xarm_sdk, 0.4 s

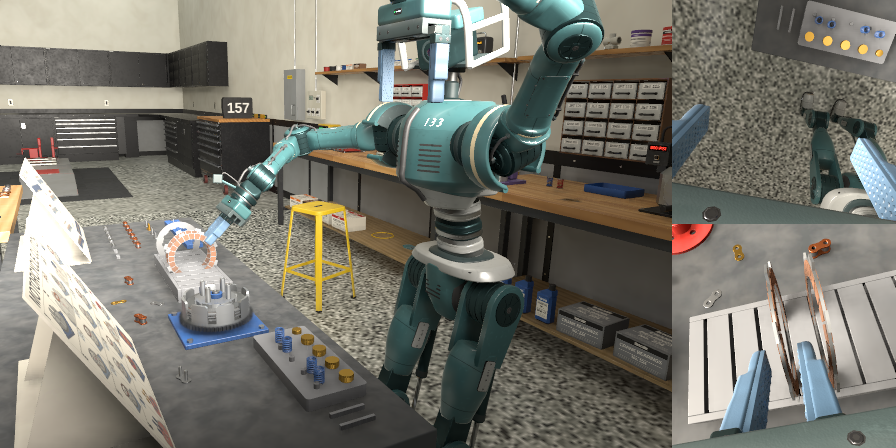R 560 -281 995, 70 1 -71, 2 -100 0, 22. L 435 408 1361, 0 0 -100, 0 -100 0, 110. Base. Camera 878 1043 1355, -45 -86 -23, -89 46 1
right.set_servo_cartesian([560.4, -280.9, 994.6, 179.9, -44.7, 1.0])
right.set_gripper_position(172)
left.set_servo_cartesian([434.7, 408.0, 1360.5, -180.0, 0.0, 0.0])
left.set_gripper_position(850)
base.move(0.0, 0.0, 0.0)

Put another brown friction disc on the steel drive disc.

right.set_servo_cartesian([560.2, -281.0, 994.8, 179.8, -44.7, 1.0])
right.set_gripper_position(2)
